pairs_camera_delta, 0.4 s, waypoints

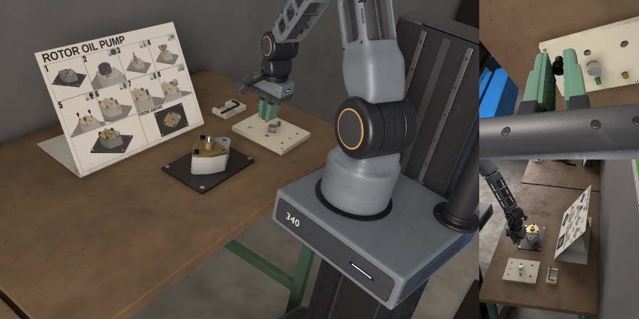R 74 -121 1320, -12 83 55, -71 -46 53, 12. Base. Camera 737, 11 -83 -55

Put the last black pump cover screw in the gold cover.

position x=-73 y=+37 z=-59 rotation rx=+5.4 ry=-39.1 rz=-25.6 grip=-12 | base forward=+0 left=+0 turn_left=+0.0
